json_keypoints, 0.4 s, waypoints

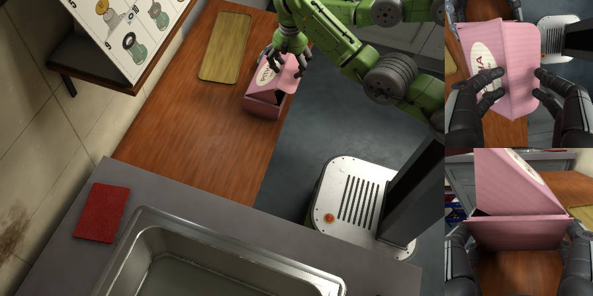R 507 -47 848, 0 95 -31, 100 0 0, 116, tips 18 -67 147, 18 65 147, -18 65 148, -18 -65 148. L 459 41 966, -11 -6 -99, -99 9 10, 44, tips 18 30 147, 18 -30 147, -18 -30 146, -18 30 146. Base. Camera 342 874 1831, 19 -49 -85, -93 -37 0
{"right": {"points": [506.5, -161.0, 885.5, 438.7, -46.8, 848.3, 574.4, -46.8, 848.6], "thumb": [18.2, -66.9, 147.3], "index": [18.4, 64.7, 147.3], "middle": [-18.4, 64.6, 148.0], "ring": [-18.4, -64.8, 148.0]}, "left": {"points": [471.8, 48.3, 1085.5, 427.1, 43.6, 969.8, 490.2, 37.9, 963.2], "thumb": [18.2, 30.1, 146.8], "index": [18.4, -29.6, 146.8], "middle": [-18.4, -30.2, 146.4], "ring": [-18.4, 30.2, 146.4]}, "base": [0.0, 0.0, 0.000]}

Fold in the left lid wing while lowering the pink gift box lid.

{"right": {"points": [505.9, -160.3, 883.3, 446.0, -46.0, 845.8, 566.9, -46.5, 846.1], "thumb": [18.1, -44.2, 151.4], "index": [18.4, 31.5, 150.4], "middle": [-18.4, 27.3, 150.0], "ring": [-18.4, -27.0, 150.4]}, "left": {"points": [446.6, 72.6, 1079.5, 428.5, 29.0, 964.6, 492.4, 29.0, 972.6], "thumb": [18.2, 30.3, 146.9], "index": [18.4, -30.3, 146.8], "middle": [-18.4, -30.5, 146.5], "ring": [-18.4, 30.5, 146.5]}, "base": [0.1, 0.0, 0.000]}
